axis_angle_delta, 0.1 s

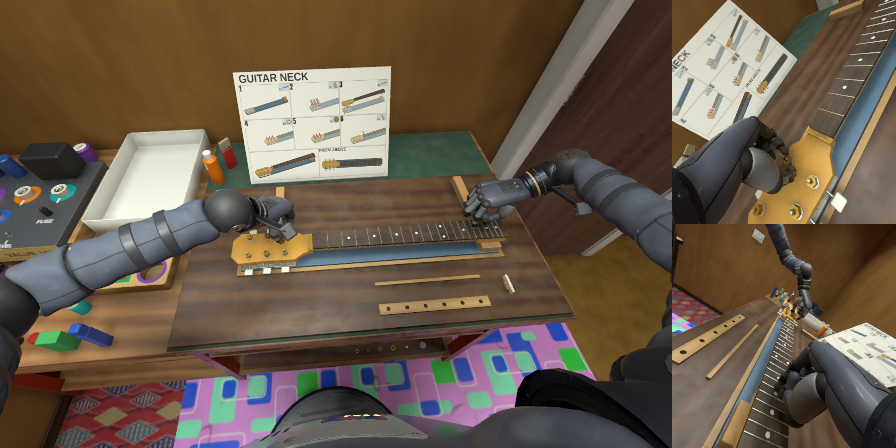R 469 -396 931, -6 34 -94, 9 94 33, 0, tips 21 44 80, 19 40 121, 6 43 75, -10 40 66, -22 39 60. L 521 50 923, -1 0 -100, -84 54 1, 9, tips 15 -30 124, 15 -64 125, 6 -43 74, -10 -40 66, -21 -39 59. Base. Head -9 54. Camera 121 -10 1492, 58 -9 -81, -16 -99 0

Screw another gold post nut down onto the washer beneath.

right position: 0.0 -0.1 -0.4; rotation: -0.19 0.98 -0.01 0.2; gripper: 0.0; thumb: 0.0 0.0 0.0; index: 0.0 -0.1 0.0; middle: 0.0 0.0 0.0; ring: 0.0 0.0 0.0; little: -0.1 0.0 0.0
left position: 0.2 0.0 0.0; rotation: 0.02 -0.02 1.00 27.5; gripper: 0.9; thumb: 0.0 0.0 0.0; index: -0.1 0.1 0.0; middle: 0.0 0.0 0.0; ring: 0.0 0.0 0.0; little: 0.0 0.0 0.0
base: 0.0 0.0 0.0
